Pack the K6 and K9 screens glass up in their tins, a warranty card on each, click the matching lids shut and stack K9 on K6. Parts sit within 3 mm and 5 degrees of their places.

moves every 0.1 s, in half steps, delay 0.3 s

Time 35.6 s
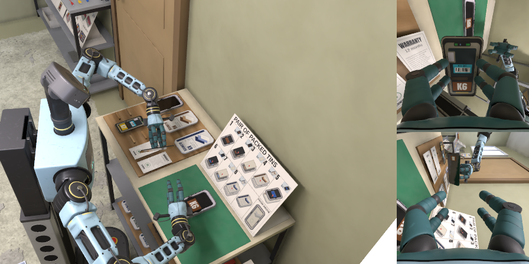C547 R499825479481500598499400500057t519463631i519537631m481537631r481463631e461791376 L482833540522551417520415452048t519531631i519467631m481467631r481531631e401783614

R479498573 L540478435454508482500
R480498568 L537480439456506483500
R483500560 L532482446462506484500
R486500549 L525484454468504488500
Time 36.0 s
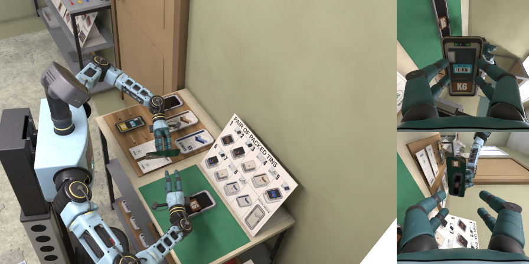C547 R496825493481500598499400500057t519463631i519537631m481537631r481463631e466794382 L490829528521523405509403478048t519531631i519467631m481467631r481531631e411794610

R488500536 L518488467477502492500
L509492479
L503496489494500497500
R496498502
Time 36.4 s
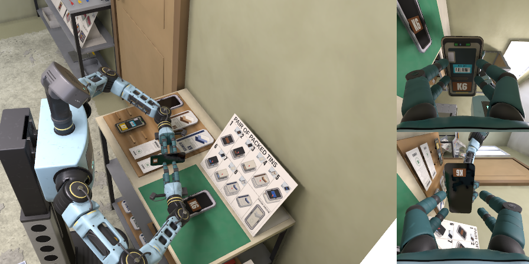C547 R494825502481500598499400500057t519463631i519537631m481537631r481463631e469797386 L495826520519503402501400497048t519531631i519467631m481467631r481531631e417803605

hold
hold
L498500501
hold
